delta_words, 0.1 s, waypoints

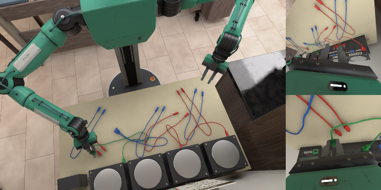R -323 1039 121, 18 87 -46, 94 -1 35, 15. L 290 838 448, -27 86 -43, 84 0 -54, 26. Base. Camera 1098, -4 91 40, 100 4 0

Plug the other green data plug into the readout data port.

R right 5 down 11 near 27 cw 7 tipleft 1 close 15 L right 1 tipaway 0 B501500500
